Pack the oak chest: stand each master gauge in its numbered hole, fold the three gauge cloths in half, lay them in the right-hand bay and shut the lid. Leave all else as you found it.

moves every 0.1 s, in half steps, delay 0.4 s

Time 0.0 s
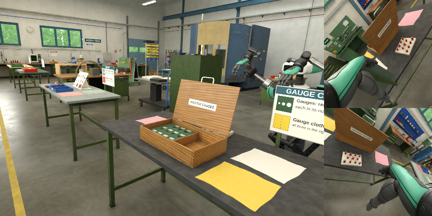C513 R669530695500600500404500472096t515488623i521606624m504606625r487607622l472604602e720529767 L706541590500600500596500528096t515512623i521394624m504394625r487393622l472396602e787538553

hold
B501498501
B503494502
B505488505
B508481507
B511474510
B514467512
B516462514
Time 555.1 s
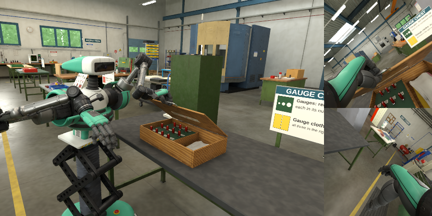C513 R446580432514599490582483446096t515488623i521606624m504606625r487607621l472604602e339562434 L513566545550577540440564452000t516456623i520448624m504454624r488452621l473442609e469506589

L479534486500500497500e500510464
L480534488500500497500e502514463
L480536488e502516463
L481536489503498498500e502518463
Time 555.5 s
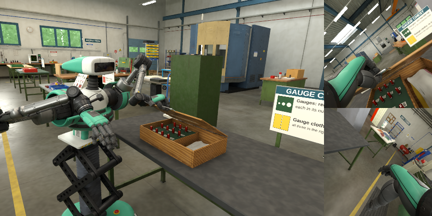C513 R446580432514599490582483446096t515488623i521606624m504606625r487607621l472604602e339563434 L509574542551575542441566453000t515456623i520448624m504454624r488452621l473442609e469508582

L483536488e502520463
L484536489502500496500e503522465
L484536489e501520466
L485538491500500497500
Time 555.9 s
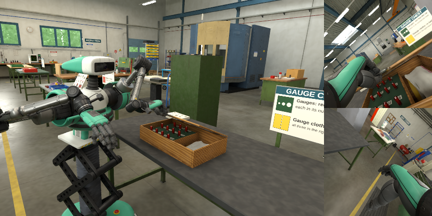C513 R446580432514599490582483446096t515488623i521606624m504606625r487607621l472604602e339562434 L506582539552574542442567454000t516456623i520448625m504454624r488452621l473442609e469511574

L485538491502498499500
L487540493502498499500
L487540493503500498500
L488540494
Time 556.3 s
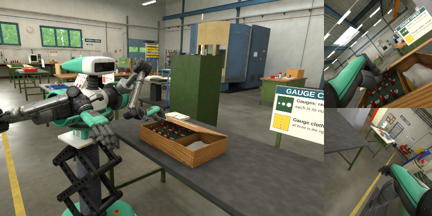C513 R446580432514599490582483446096t515488623i521606624m504606625r487607621l472604602e339562434 L503590537554572543444569455000t515456623i520448625m504454624r488452621l473442609e469515567

L489540493500500497500
L491538495500498497500
L491538495502498496500
L492536496
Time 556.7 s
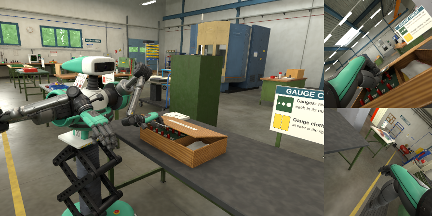C513 R446580432514599490582483446096t515488623i521606624m504606625r487607621l472604602e339562434 L501598536555570545445571456000t516456623i520448625m504454624r488452621l473442609e471520560

L493534498502500499500
L495528496
L495524496500500497500
L496520498
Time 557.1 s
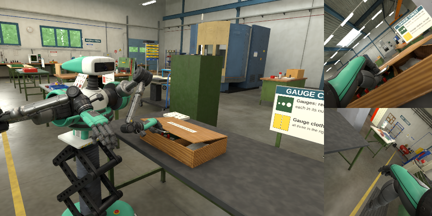C513 R446580432514599490582483446096t515488623i521606624m504606625r487607621l472604602e339562434 L500607535557568546447573457000t515456623i520448625m504454624r488452621l473442609e471527555

L496516498
L496512498
L497508500
L497504500
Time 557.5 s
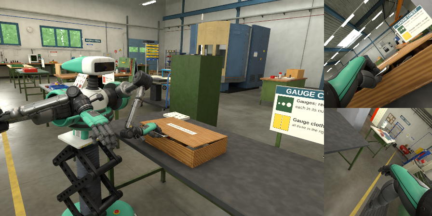C513 R446580433514599490582483446096t515488623i521606624m504606625r487607621l472604602e339562434 L500613535558567546448574458000t515456623i520448625m504454624r488452621l473442609e472532551

hold
hold
hold
hold
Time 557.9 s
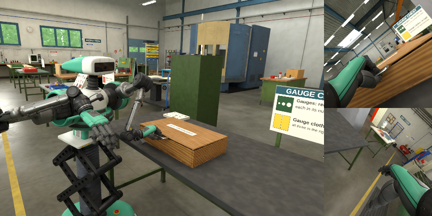C513 R446580432514599490582483446096t515488623i521606624m504606625r487607621l472604602e339562434 L500615535558567546448574458000t515456623i520448625m504454624r488452621l473442609e472535550

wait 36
L496498498502500499500
L496502498
L496504498
L496502498
L496502498
L496502498
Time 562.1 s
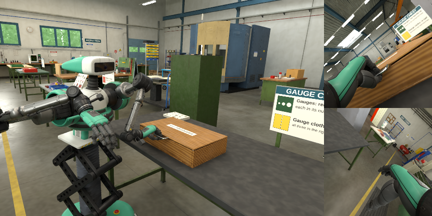C513 R446580432514599490582483446096t515488623i521606624m504606625r487607621l472604602e339562434 L500616535558567547448575458000t515456623i520448625m504454624r488452621l473442609e472535549

L496502498
hold
hold
hold
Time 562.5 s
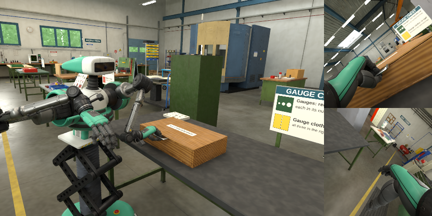C513 R446580432514599490582483446096t515488623i521606624m504606625r487607621l472604602e339562434 L500617535558567547448575459000t515455623i520448625m504454624r488452621l473442610e472536549

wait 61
L497502500t503479489i500513494r500502499
Lt501491496i500506498m500502499r500501500l500501500
Lt500501500i499500500m500499500r500499500l500499500
Li499499500l500499500
Lt500501500i499499500m500498500r500498500l500498500
Lt500502500i500498500m500497500r500498500l500498500
Lt499504500i500496499m500495500r500495500l500497500
Lt499512501i500490500m500490500r500482501l499492500
L500500500t499513501m500484501r500488500l500493499
